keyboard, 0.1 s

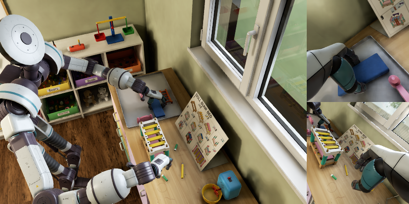R -16 1290 774, 9 99 12, 62 -15 77, 40, tips 22 28 153, 33 88 154, 9 88 154. L -46 1532 1466, 0 100 1, -96 0 -28, 69, tips 21 -14 153, 34 -103 155, 9 -104 155. Base. Camera 1564, -3 71 70, 100 5 0

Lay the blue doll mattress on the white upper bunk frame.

L> d2 r8 s5 x16 thumb 0 -1 0 index 0 2 0 middle 0 2 0
